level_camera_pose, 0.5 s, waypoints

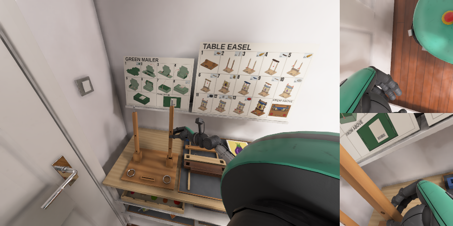R 19 437 467, -92 38 11, 18 17 97, 15, tips 15 32 125, 25 62 126, 6 62 125, -10 43 56, -22 42 51. L -288 968 -306, 27 72 -64, 50 -67 -54, 25, tips 15 -27 124, 21 -67 126, 4 -66 125, -12 -68 122, -27 -70 109. Base. Head -36 31. Camera 1450, 1 53 85, 100 -1 0
R505609367408538511518517597015t500500500i500500500m500500500r500500500l500500500 L428742173527572436550433446025t500500500i500500500m500500500r500500500l500500500 B500500500 E500500

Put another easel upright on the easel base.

R505612366408538511519517597001t502515495i498492497m500494497l501499500 L428742173527572436551433446025i500500499m500501500l500499500
